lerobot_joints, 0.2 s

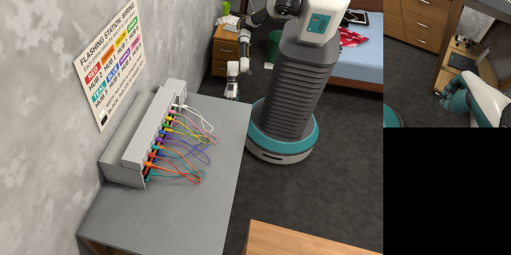R joints -28 37 115 35 -36 21, 314 -312 574, -1 30 -95, 100 -4 -2, 5, tips 17 32 125, 22 54 125, 4 50 122, -10 40 66, -21 39 59. Torso joints 217. Base. Camera 1536 -151 1768, -61 -22 -76, -34 94 0
{"j1.pos": -27.7, "j2.pos": 37.0, "j3.pos": 115.1, "j4.pos": 35.2, "j5.pos": -35.5, "j6.pos": 20.5, "grip.pos": 5, "thumb_x.pos": 16.5, "thumb_y.pos": 32.3, "thumb_z.pos": 125.5, "index_x.pos": 21.5, "index_y.pos": 54.3, "index_z.pos": 124.7, "middle_x.pos": 4.3, "middle_y.pos": 50.2, "middle_z.pos": 121.8, "ring_x.pos": -10.1, "ring_y.pos": 40.3, "ring_z.pos": 66.1, "little_x.pos": -21.2, "little_y.pos": 39.2, "little_z.pos": 59.3, "t1.pos": 217.4, "forward.pos": 0.0, "left.pos": 0.0, "turn_left.pos": 0.0}

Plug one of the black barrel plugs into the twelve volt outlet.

{"j1.pos": -27.2, "j2.pos": 35.5, "j3.pos": 113.8, "j4.pos": 36.0, "j5.pos": -36.7, "j6.pos": 18.5, "grip.pos": 0, "thumb_x.pos": 17.2, "thumb_y.pos": 42.3, "thumb_z.pos": 123.1, "index_x.pos": 20.9, "index_y.pos": 49.5, "index_z.pos": 123.0, "middle_x.pos": 4.4, "middle_y.pos": 46.5, "middle_z.pos": 120.3, "ring_x.pos": -10.1, "ring_y.pos": 40.3, "ring_z.pos": 66.2, "little_x.pos": -20.9, "little_y.pos": 39.2, "little_z.pos": 59.3, "t1.pos": 239.5, "forward.pos": 0.0, "left.pos": 0.0, "turn_left.pos": 0.0}
